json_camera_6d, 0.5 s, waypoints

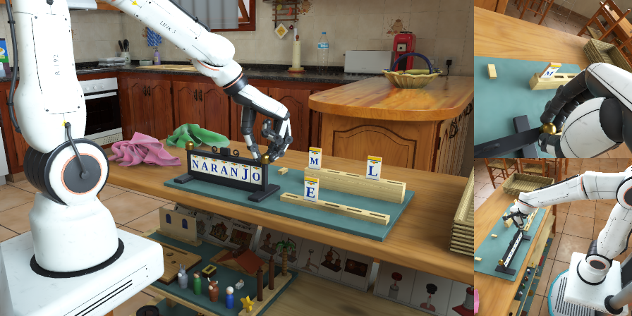R 72 -11 1070, 1 95 30, 97 -8 21, 14, tips 22 48 176, 34 82 178, 9 84 177, -14 61 79, -31 59 72. Camera 425, -1 -96 -29
{"arm": {"position": [0.072, -0.011, 1.070], "rotation": [-0.223, -0.292, 0.930, 0.975, -0.076, 0.210], "gripper": 0.014, "thumb": [0.022, 0.048, 0.176], "index": [0.034, 0.082, 0.178], "middle": [0.009, 0.084, 0.177], "ring": [-0.014, 0.061, 0.079], "little": [-0.031, 0.059, 0.072]}}

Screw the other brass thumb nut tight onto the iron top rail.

{"arm": {"position": [0.074, -0.009, 1.068], "rotation": [0.572, -0.245, 0.783, 0.820, 0.158, -0.550], "gripper": 0.000, "thumb": [0.024, 0.073, 0.168], "index": [0.031, 0.069, 0.173], "middle": [0.009, 0.072, 0.172], "ring": [-0.015, 0.061, 0.079], "little": [-0.030, 0.059, 0.072]}}
